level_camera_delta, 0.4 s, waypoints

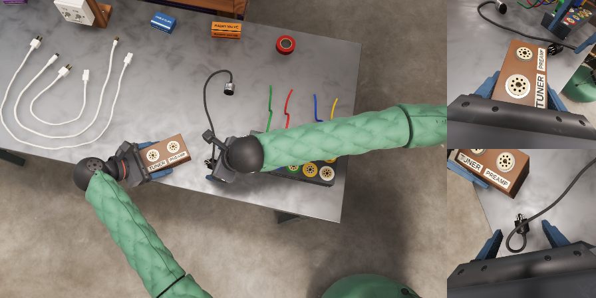R -14 915 219, -35 93 13, 37 1 93, 82. L -174 947 241, 73 58 35, 44 0 -90, 81. Camera 967, 1 96 27, 100 -1 0

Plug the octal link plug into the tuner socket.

R495534502500500500500 L498500500500503500500
